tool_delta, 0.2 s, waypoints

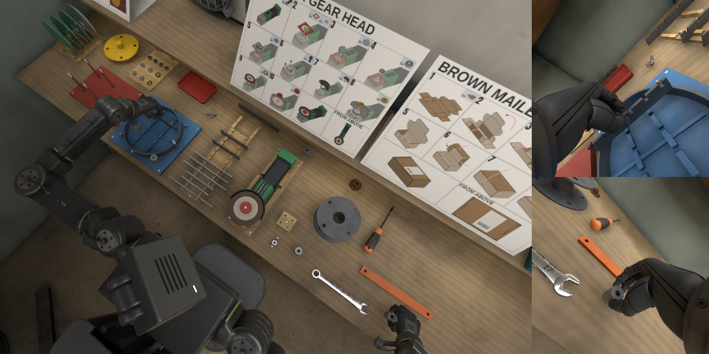R 404 960 -107, 0 100 0, 50 0 87, 17, tips 13 24 104, 21 54 105, 5 53 105, -8 36 47, -18 35 42. L -394 934 584, 4 100 8, -60 9 -79, 0, tips 13 -34 104, 19 -45 105, 6 -45 105, -8 -36 47, -19 -35 43. Base. Camera 1013, 2 94 34, 100 -2 0

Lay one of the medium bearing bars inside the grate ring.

R500500500500500500485t501521493i498491497m500489495r500500500l500500500 L500501509500500499501t506465476i496519489m497521486r500501500l500500500 B499501500
